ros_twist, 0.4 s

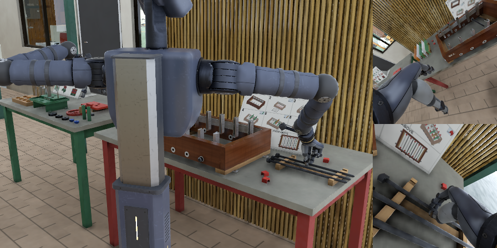R 516 -512 32, 0 -1 -100, 90 -45 0, 5, tips 15 37 125, 24 57 125, 7 56 126, -9 40 60, -21 41 54. L 340 419 333, 0 0 -100, -95 30 0, 96, tips 15 12 123, 21 -106 124, 4 -106 125, -13 -107 122, -28 -104 102. Base. Camera -1161 -470 683, 92 28 -28, 29 -96 -1

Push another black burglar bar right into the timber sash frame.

right_twist: {linear: {x: -0.002, y: 0.014, z: 0.204}, angular: {x: 0.00, y: 0.00, z: 0.02}}
right_gripper: {position: 0.000}
right_thumb: {thumb_x: 0.000, thumb_y: 0.000, thumb_z: 0.000}
right_index: {index_x: 0.000, index_y: 0.000, index_z: 0.000}
right_middle: {middle_x: 0.000, middle_y: 0.000, middle_z: 0.000}
right_ring: {ring_x: -0.002, ring_y: 0.002, ring_z: -0.005}
right_little: {little_x: -0.002, little_y: 0.000, little_z: -0.008}
left_twist: {linear: {x: 0.000, y: 0.000, z: 0.000}, angular: {x: 0.00, y: 0.00, z: 0.00}}
left_gripper: {position: 0.096}
left_thumb: {thumb_x: 0.000, thumb_y: 0.000, thumb_z: 0.000}
left_index: {index_x: 0.000, index_y: 0.000, index_z: 0.000}
left_middle: {middle_x: 0.000, middle_y: 0.000, middle_z: 0.000}
left_ring: {ring_x: 0.000, ring_y: 0.000, ring_z: 0.000}
left_little: {little_x: 0.000, little_y: 0.000, little_z: 0.000}
cmd_vel: {linear: {x: 0.000, y: 0.000}, angular: {z: 0.000}}
